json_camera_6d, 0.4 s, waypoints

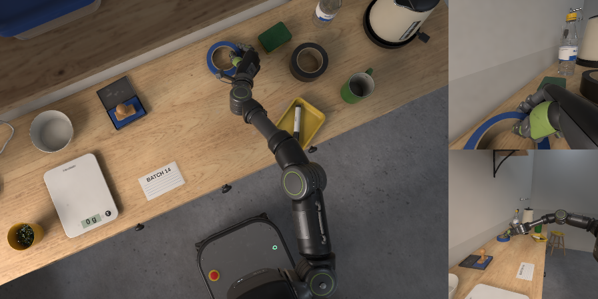R 40 -314 1369, -45 -51 73, 77 -64 2, 16, tips 16 34 114, 26 65 113, 7 68 115, -12 46 63, -26 44 58. Camera 1344, 1 -11 -99
{"arm": {"position": [0.040, -0.314, 1.369], "rotation": [-0.458, -0.568, -0.683, 0.766, -0.643, 0.021], "gripper": 0.016, "thumb": [0.016, 0.034, 0.114], "index": [0.026, 0.065, 0.113], "middle": [0.007, 0.068, 0.115], "ring": [-0.012, 0.046, 0.063], "little": [-0.026, 0.044, 0.058]}}

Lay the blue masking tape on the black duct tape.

{"arm": {"position": [0.040, -0.313, 1.371], "rotation": [-0.457, -0.570, -0.683, 0.765, -0.643, 0.024], "gripper": 0.000, "thumb": [0.020, 0.063, 0.101], "index": [0.024, 0.051, 0.109], "middle": [0.006, 0.055, 0.110], "ring": [-0.012, 0.046, 0.061], "little": [-0.025, 0.044, 0.055]}}
